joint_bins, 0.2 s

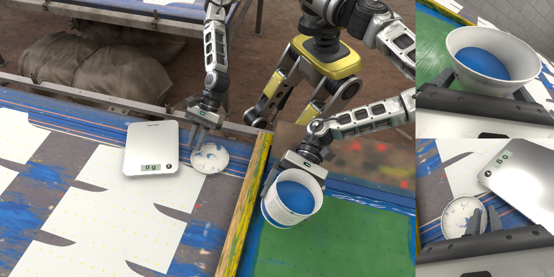R joints 84 -14 -117 53 -119 36 63, 581 174 30, 58 35 -73, 50 -87 -2, 20. L joints 95 85 -124 112 -5 -57 -53, 492 514 122, 80 50 -33, 59 -76 28, 106. Torso joints 379. Camera 827 805 858, -27 -59 -76, -89 45 -3

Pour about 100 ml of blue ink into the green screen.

131 130 129 133 128 131 130 45 128 128 128 128 128 128 128 220 128
